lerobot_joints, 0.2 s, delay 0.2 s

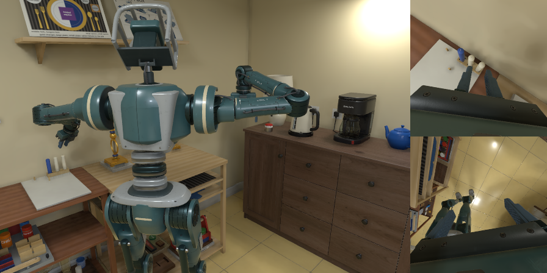R joints 114 84 -88 130 -71 108 -132, 299 -335 409, 0 0 -100, 0 -100 0, 110. L joints 40 79 -56 72 -132 60 81, 427 716 198, 19 58 -79, 96 -28 2, 29. Torso joints 483. Base. Camera -951 -381 696, 94 17 -28, 17 -99 -2
{"right_j1.pos": 114.0, "right_j2.pos": 84.2, "right_j3.pos": -88.4, "right_j4.pos": 129.6, "right_j5.pos": -71.1, "right_j6.pos": 107.5, "right_j7.pos": -131.6, "right_grip.pos": 100, "left_j1.pos": 40.5, "left_j2.pos": 79.3, "left_j3.pos": -55.9, "left_j4.pos": 72.5, "left_j5.pos": -132.4, "left_j6.pos": 60.5, "left_j7.pos": 80.8, "left_grip.pos": 26, "t1.pos": 483.2, "forward.pos": 0.0, "left.pos": 0.0, "turn_left.pos": 0.0}

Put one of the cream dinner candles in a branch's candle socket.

{"right_j1.pos": 114.0, "right_j2.pos": 84.2, "right_j3.pos": -88.4, "right_j4.pos": 129.6, "right_j5.pos": -71.1, "right_j6.pos": 107.6, "right_j7.pos": -131.6, "right_grip.pos": 100, "left_j1.pos": 40.7, "left_j2.pos": 68.3, "left_j3.pos": -57.3, "left_j4.pos": 54.4, "left_j5.pos": -142.8, "left_j6.pos": 48.6, "left_j7.pos": 78.0, "left_grip.pos": 26, "t1.pos": 483.3, "forward.pos": 0.1, "left.pos": -0.1, "turn_left.pos": 0.0}
